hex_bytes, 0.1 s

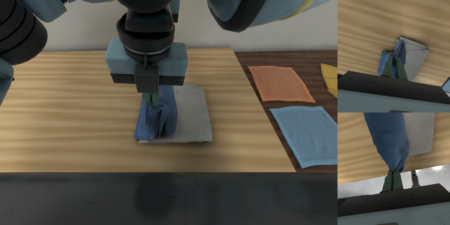R -37 224 171, -7 100 0, 100 7 1, 4. L -38 229 403, -7 100 0, 100 7 0, 10. Base. Head 0 58. Camera 1251, 0 85 53, 100 0 0

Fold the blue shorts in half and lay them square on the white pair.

7FF7EB7D7800800800FFF7FD7E97CB800800800F2D800800800800800
